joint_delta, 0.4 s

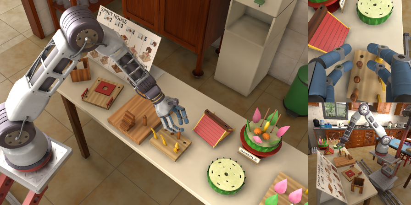R joints 34 39 115 86 -36 52, 675 -460 927, -1 -70 -71, -100 2 -1, 28, tips 18 -22 147, 18 22 147, -18 22 147, -18 -22 147. Torso joints 445. Base. Camera -48 -718 1997, 56 30 -77, 48 -88 1

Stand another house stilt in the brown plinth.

R504509493492499505501t500500500i500500500m500499500r500501500 B500500500
